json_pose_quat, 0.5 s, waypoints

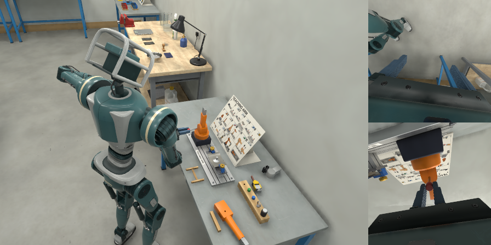R 476 -86 891, 80 -59 0, 59 80 0, 18. L 300 344 930, 0 0 -100, 71 70 0, 110. Base. Camera -594 -762 1956, 65 43 -62, 58 -81 5
{"right": {"position": [0.476, -0.086, 0.891], "rotation": [0.672, 0.222, 0.671, -0.220], "gripper": 0.018}, "left": {"position": [0.300, 0.344, 0.930], "rotation": [0.003, 0.384, 0.923, 0.000], "gripper": 0.110}, "base": [0.000, 0.000, 0.000]}

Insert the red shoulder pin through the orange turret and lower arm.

{"right": {"position": [0.480, -0.091, 0.895], "gripper": 0.001}, "left": {"rotation": [0.004, 0.384, 0.923, 0.001]}}
